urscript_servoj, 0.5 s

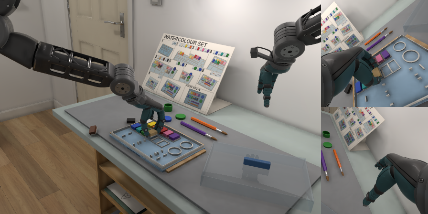R joints 3 84 -66 130 -14 -42 91, 286 -309 179, -1 0 -100, 99 14 -1, 96, tips 15 -12 123, 21 106 124, 4 106 125, -13 107 122. L joints -27 24 -50 105 -32 -40 42, 177 28 46, 0 1 -100, -87 50 1, 27, tips 15 -25 124, 24 -68 125, 6 -67 125, -10 -43 56. Torso joints 557. Base. Camera -618 -257 507, 87 28 -41, 32 -95 3
servoj([0.0518, 1.4649, -1.1489, 2.2731, -0.2415, -0.7250, 1.5845]) # right
rq_move(0) # right
set_thumb([0.015, -0.012, 0.123]) # right
set_index([0.021, 0.106, 0.124]) # right
set_middle([0.004, 0.106, 0.125]) # right
set_ring([-0.013, 0.107, 0.122]) # right
servoj([-0.4683, 0.4252, -0.8779, 1.8392, -0.5627, -0.6951, 0.7267]) # left
rq_move(183) # left
set_thumb([0.015, -0.025, 0.124]) # left
set_index([0.024, -0.068, 0.125]) # left
set_middle([0.006, -0.067, 0.125]) # left
set_ring([-0.010, -0.043, 0.056]) # left
set_torso([0.557])
set_base([0.000, 0.000, 0.0000])

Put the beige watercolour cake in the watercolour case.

servoj([-0.4590, 0.4173, -0.8780, 1.8028, -0.5654, -0.6682, 0.7307]) # left
rq_move(221) # left
set_thumb([0.016, -0.038, 0.121]) # left
set_index([0.023, -0.063, 0.124]) # left
set_middle([0.006, -0.060, 0.123]) # left
set_base([0.000, 0.000, -0.0001])
